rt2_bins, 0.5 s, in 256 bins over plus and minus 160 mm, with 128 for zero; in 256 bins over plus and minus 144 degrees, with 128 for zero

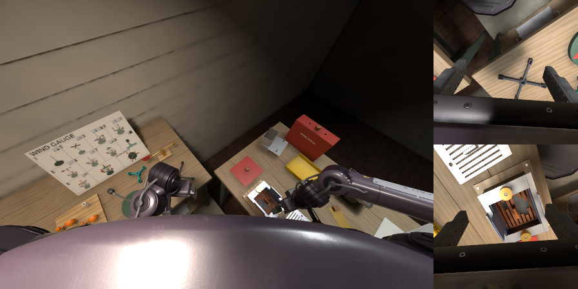R 247 -293 165, 0 1 -100, -35 94 1, 110. L 269 148 234, 0 0 -100, 0 100 0, 110. Base. Camera 122 -1 842, 54 1 -84, 1 -100 0

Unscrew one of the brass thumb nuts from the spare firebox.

0 128 128 113 128 128 110 93 128 128 128 128 128 128 0 128 128 128
